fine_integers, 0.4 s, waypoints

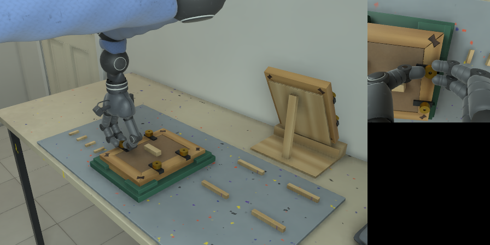R 677 -82 60, 0 0 -100, -6 100 0, 11, tips 0 -18 158, 15 15 159, -15 17 160. Base. Camera 154 -921 614, 61 66 -44, 73 -68 -1
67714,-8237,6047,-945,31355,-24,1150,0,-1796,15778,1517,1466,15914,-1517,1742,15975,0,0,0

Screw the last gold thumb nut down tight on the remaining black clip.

67702,-8146,6125,6225,30740,-43,56,0,-816,15295,1517,656,15526,-1517,669,15470,3,-7,1
